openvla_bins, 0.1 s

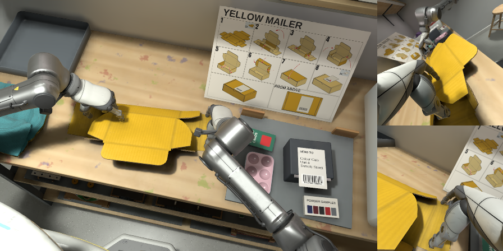R 58 10 1057, -28 42 87, 12 -88 46, 64, tips 9 -5 133, 17 104 135, 7 47 79, -11 44 69. L -250 -25 1007, -1 44 90, -100 -4 1, 54, tips 11 -3 134, 16 -99 136, 7 -47 80, -11 -44 71. Base. Camera 969, 2 -44 -90

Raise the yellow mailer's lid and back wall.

128 128 128 128 128 128 139 128 132 128 128 124 129 128 128 128 128 128 128 128 124 126 127 127 127 129 128 127 128 128 129 128 128 128 128 128 128 128 128 128 128
